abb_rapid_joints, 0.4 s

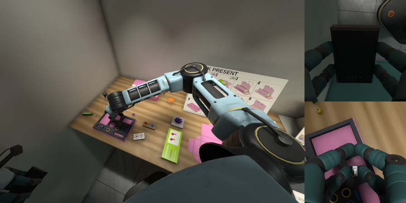R joints 86 26 -102 103 -130 64 -19, 533 -6 78, 53 17 -83, 32 -95 1, 0, tips 19 -7 131, 19 6 131, -19 10 132, -19 -11 132. L joints 61 92 -62 134 90 -88 86, 338 328 129, 0 0 -100, -72 -70 0, 51, tips 19 33 130, 19 -34 131, -19 -35 131, -19 33 131. Torso joints 645. Base. Head -29 49. Camera 122 -36 563, 58 -32 -75, -48 -88 0
T_ROB_R: MoveAbsJ [85.9,25.8,-101.7,103.3,-129.7,63.7,-19.2], vmax, fine, tool0;
T_ROB_R: g_MoveTo 0.0;
T_ROB_R: Set_thumb [18.6,-7.3,130.6];
T_ROB_R: Set_index [18.6,6.0,130.7];
T_ROB_R: Set_middle [-18.6,9.9,131.9];
T_ROB_R: Set_ring [-18.6,-11.3,131.5];
T_ROB_L: MoveAbsJ [61.4,92.0,-62.4,134.0,89.8,-88.3,86.4], vmax, fine, tool0;
T_ROB_L: g_MoveTo 51.2;
T_ROB_L: Set_thumb [18.6,32.9,130.3];
T_ROB_L: Set_index [18.6,-34.5,130.7];
T_ROB_L: Set_middle [-18.6,-34.6,130.8];
T_ROB_L: Set_ring [-18.6,32.8,130.9];
Set_torso [645.2];
Set_base [0.0,0.0,0.0];
Set_head [-28.7,48.7];

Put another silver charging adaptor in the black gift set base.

T_ROB_R: MoveAbsJ [83.8,9.3,-101.7,84.8,-121.8,51.6,-39.8], vmax, fine, tool0;
T_ROB_R: Set_thumb [18.6,-5.6,130.0];
T_ROB_R: Set_index [18.6,2.7,129.4];
T_ROB_R: Set_middle [-18.6,3.3,129.5];
T_ROB_R: Set_ring [-18.6,-4.9,129.4];
T_ROB_L: MoveAbsJ [61.2,91.9,-62.6,134.1,89.6,-88.0,86.5], vmax, fine, tool0;
T_ROB_L: g_MoveTo 36.3;
T_ROB_L: Set_thumb [18.6,7.9,124.3];
T_ROB_L: Set_index [18.6,6.5,114.8];
T_ROB_L: Set_middle [-18.6,6.4,114.8];
T_ROB_L: Set_ring [-18.6,-7.2,113.9];
Set_torso [647.6];
Set_base [0.0,0.2,0.0];
